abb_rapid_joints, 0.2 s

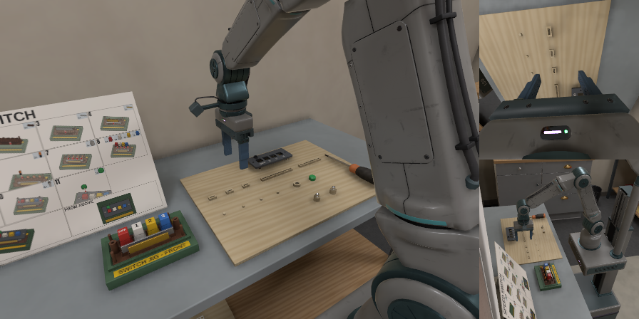R joints -14 18 -13 106 5 57 -92, 529 20 950, 0 0 -100, 100 0 0, 76. Torso joints 430. Camera 14 280 1270, 77 -41 -49, -49 -87 -4
MoveAbsJ [-13.5,17.6,-13.3,105.5,4.6,57.3,-91.6], vmax, fine, tool0;
g_MoveTo 75.6;
Set_torso [430.4];

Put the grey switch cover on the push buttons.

MoveAbsJ [-9.2,20.6,-16.0,101.4,6.7,58.4,-99.2], vmax, fine, tool0;
Set_torso [431.2];
